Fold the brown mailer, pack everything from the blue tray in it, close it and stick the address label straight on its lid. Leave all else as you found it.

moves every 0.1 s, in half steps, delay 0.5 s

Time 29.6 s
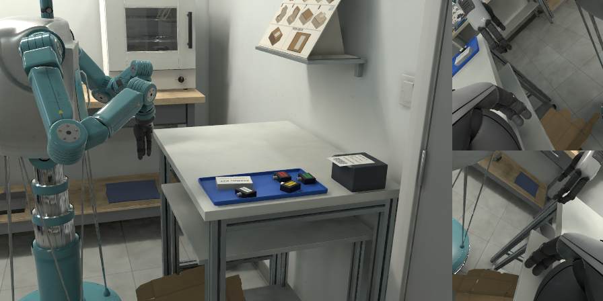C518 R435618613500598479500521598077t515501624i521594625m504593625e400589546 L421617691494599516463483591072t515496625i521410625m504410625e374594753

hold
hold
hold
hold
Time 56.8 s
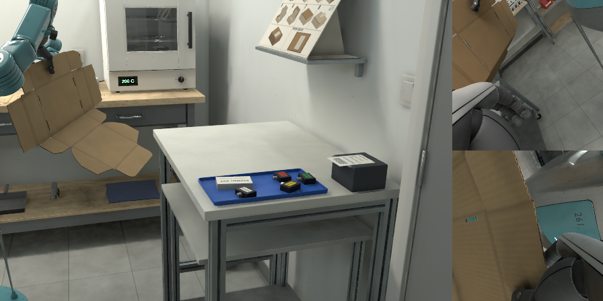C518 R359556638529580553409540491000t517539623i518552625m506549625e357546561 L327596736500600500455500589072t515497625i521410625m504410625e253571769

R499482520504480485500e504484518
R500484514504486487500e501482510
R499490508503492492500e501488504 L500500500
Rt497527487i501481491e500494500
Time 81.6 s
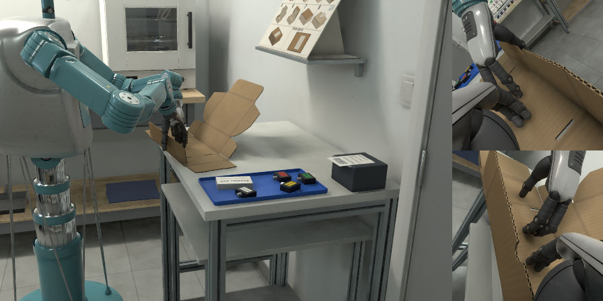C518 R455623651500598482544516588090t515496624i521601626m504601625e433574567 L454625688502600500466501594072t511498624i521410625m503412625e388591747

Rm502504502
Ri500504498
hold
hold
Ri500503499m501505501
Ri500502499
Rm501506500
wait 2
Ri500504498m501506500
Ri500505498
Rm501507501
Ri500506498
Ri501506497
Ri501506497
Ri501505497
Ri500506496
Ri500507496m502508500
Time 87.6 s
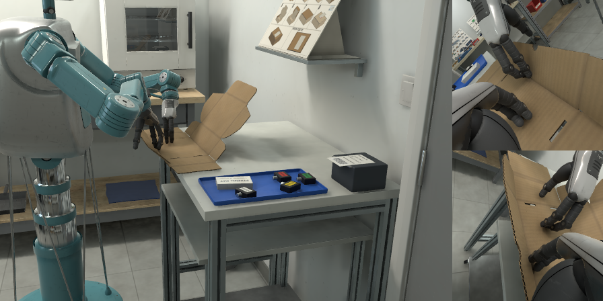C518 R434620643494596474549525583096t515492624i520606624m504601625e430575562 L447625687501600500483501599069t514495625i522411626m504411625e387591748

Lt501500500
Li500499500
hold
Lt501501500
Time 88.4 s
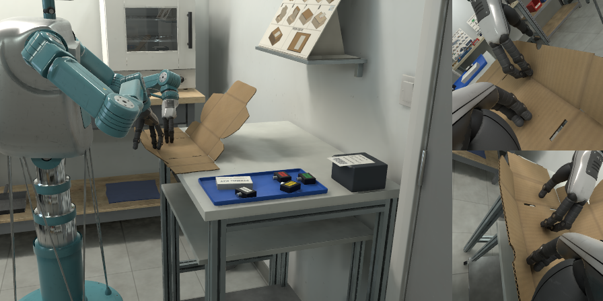C518 R434620643494597475550525583095t515492624i521601625m504601625e429575562 L447625687501600500483500599068t514495624i521412625m504411625e387591748

hold
Ri500495501 L500504502
R506504499 L500510502
R512504502i499497501 L500516502m500499500
R517502506 L498524502
R517500506i499500500 L498530502i500499500
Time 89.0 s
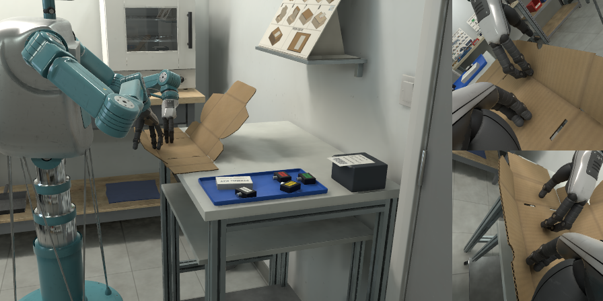C518 R433620643493597475549525583094t515492624i522600626m504601625e429575562 L447625687500600500483500599069t515495624i521411625m504411625e387591748

Ri500502499 L499532504
Ri500504499
Ri500504499
hold
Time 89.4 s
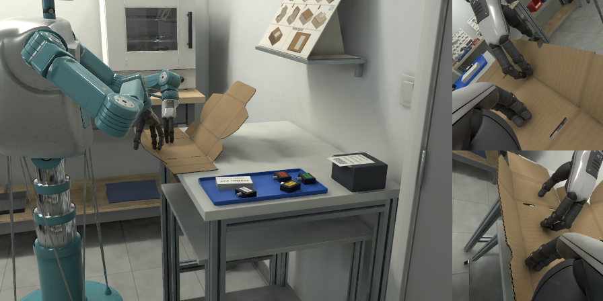C518 R435621643493597475549525583093t515492624i521597627m504601625e430574563 L447625687501600500483501599070t515496624i521412625m504411625e387591748

Ri500501500
hold
R505500503
hold
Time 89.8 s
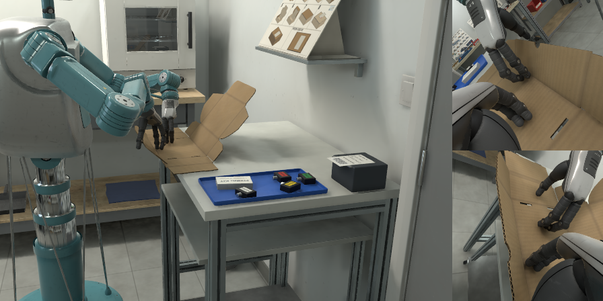C518 R436620644493596475549525583094t515492624i521600626m504601625e430574563 L447625687501600499483501599070t515497624i522412625m505411625e387591748

R504502501
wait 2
R508504503509502495500
R513506506517506490500
R522504511513510492500
R533502518506512497500
R539502521500510500500e515496522
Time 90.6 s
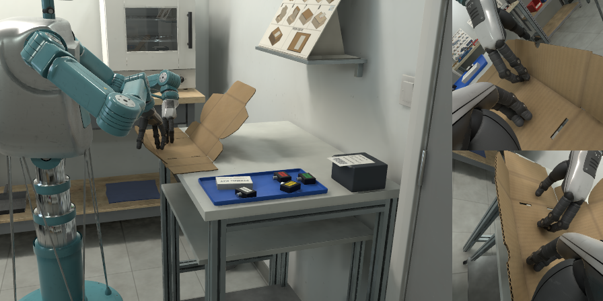C518 R436620644493596475549525583095t515492624i521602626m504601625e430574563 L447625687501600499483501599070t515497624i522412625m505411625e387591748

R541508520498506502500t499507502
R532524514496500503500t498513504
R519534509496496503500t498518506
R513530506498494502500t499522507
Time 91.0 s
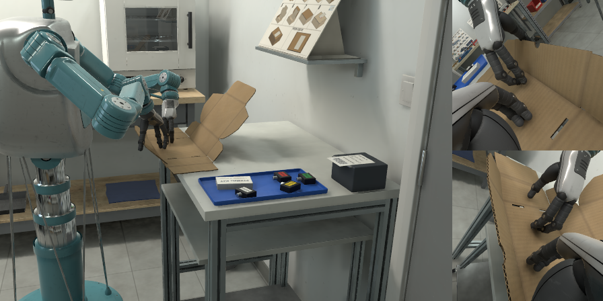C518 R438621645497598482554516583096t516490624i521602626m504601625e428576561 L447625687501600499483501599070t515497624i522413625m505411625e387591748

R511524505498492502500t500526508
Rt500531510m500502501
Rt498535510
Rt498538510i501501499
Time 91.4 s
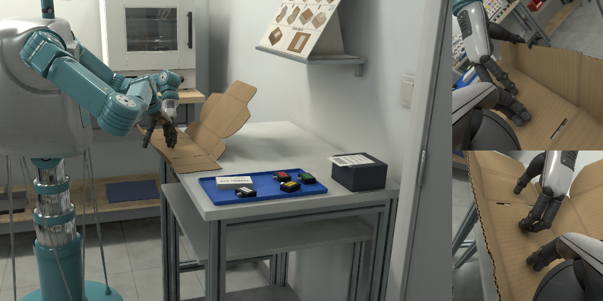C518 R445622648495598481557519580096t516478619i521602626m504601625e431575565 L447625687501600499482501598072t517499624i520413625m504411625e387591748

Rt498542510m501502501
R511524505t498545510i501501499m501502501
R502518500498496502500t498546509
R491510493t499544507m502499501
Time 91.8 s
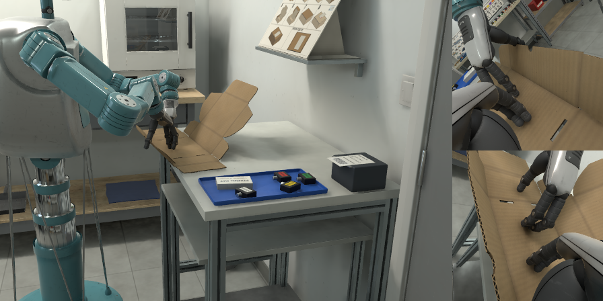C518 R445622648495598480554519582096t517475618i520601626m504600625e431575566 L447625687502600499482501598073t517499624i520413625m504410625e387591748

R485500492497490505500
R483492494495484505500t502533503i500504499m502496501 L497528505
R483494494493480505500t501516500m500498500 L496518503
R482498490495482505500t500499500i500503499 L494506503
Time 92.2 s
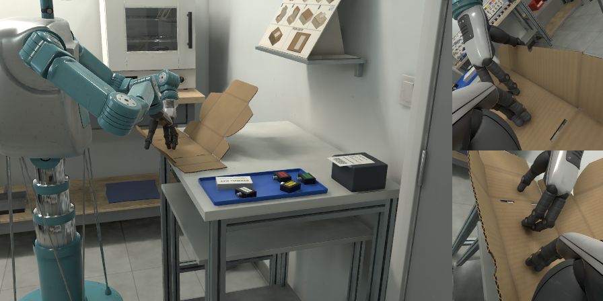C518 R445622648496598479554520582096t515481621i521599626m503604625e431575565 L447625687502600499482501598073t517500624i519413625m504410625e387591748

R482502490t500477499 L496502503
R483502492498500500500t500472498
R481502495500504500500t501476496
R481502495500506502500t501487497
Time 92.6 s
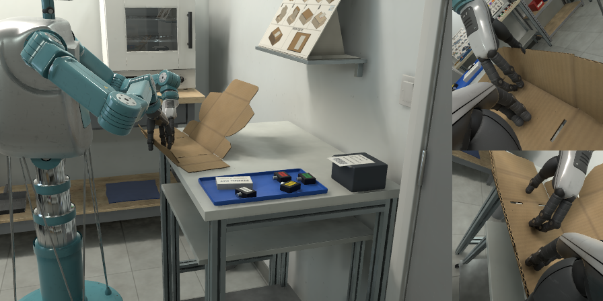C518 R441621646495597476547523585064t514522628i521600626m505602626e432573564 L447625687501600499482501598074t517500624i520412625m505410625e387591748

R481502495500506502500i500498501
R483502494500506500500i500497501
hold
Rt500499500i501495501
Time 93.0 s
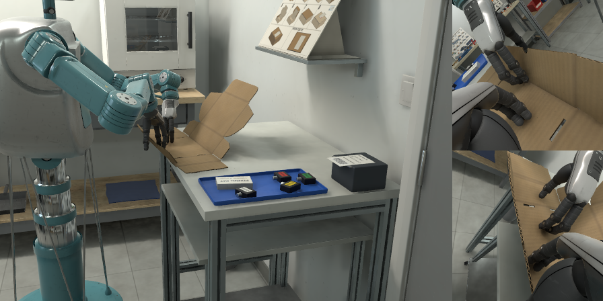C518 R438621644496596474542526587082t514505627i521603625m505602626e431573563 L447625687500600500483500598072t515497624i521410625m504410625e387591748

R502502500 L500510502
R506502501i501495501 L500516502
L498524502
L498530502
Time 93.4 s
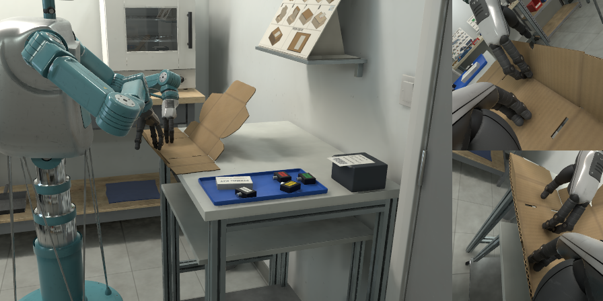C518 R434621643494597475546525585095t515493624i521605625m505602626e430574562 L447625687500600500483500599070t516495624i521410625m504410625e387591748

R502502502i500496501 L498532502
L499532504
hold
Ri500497501
